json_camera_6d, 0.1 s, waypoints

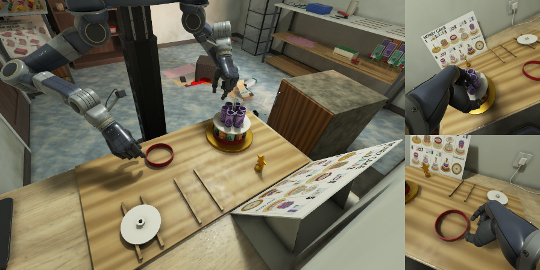R -221 57 702, 38 51 77, 52 58 -63, 20, tips 15 23 124, 15 71 125, 6 44 74, -10 40 66, -21 39 60. L 66 -168 789, -28 81 52, -52 -58 63, 28, tips 15 -18 124, 15 -77 125, 6 -44 74, -10 -40 66, -22 -39 60. Base. Camera 607, 5 -72 -69
{"right": {"position": [-0.221, 0.057, 0.702], "rotation": [0.769, -0.638, 0.048, 0.518, 0.577, -0.632], "gripper": 0.020, "thumb": [0.015, 0.023, 0.124], "index": [0.015, 0.071, 0.125], "middle": [0.006, 0.044, 0.074], "ring": [-0.010, 0.040, 0.066], "little": [-0.021, 0.039, 0.060]}, "left": {"position": [0.066, -0.168, 0.789], "rotation": [-0.806, 0.097, -0.584, -0.524, -0.576, 0.627], "gripper": 0.028, "thumb": [0.015, -0.018, 0.124], "index": [0.015, -0.077, 0.125], "middle": [0.006, -0.044, 0.074], "ring": [-0.010, -0.040, 0.066], "little": [-0.022, -0.039, 0.060]}, "base": [0.000, 0.000, 0.000]}

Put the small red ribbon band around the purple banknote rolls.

{"right": {"position": [-0.222, 0.058, 0.702], "rotation": [0.762, -0.646, 0.049, 0.526, 0.573, -0.628], "gripper": 0.020, "thumb": [0.015, 0.023, 0.124], "index": [0.015, 0.071, 0.125], "middle": [0.006, 0.044, 0.074], "ring": [-0.010, 0.039, 0.065], "little": [-0.021, 0.039, 0.060]}, "left": {"position": [-0.039, -0.069, 0.756], "rotation": [-0.770, 0.004, -0.638, -0.526, -0.571, 0.630], "gripper": 0.021, "thumb": [0.015, -0.020, 0.124], "index": [0.015, -0.073, 0.125], "middle": [0.006, -0.044, 0.073], "ring": [-0.010, -0.040, 0.066], "little": [-0.021, -0.040, 0.059]}, "base": [0.000, -0.001, 0.000]}
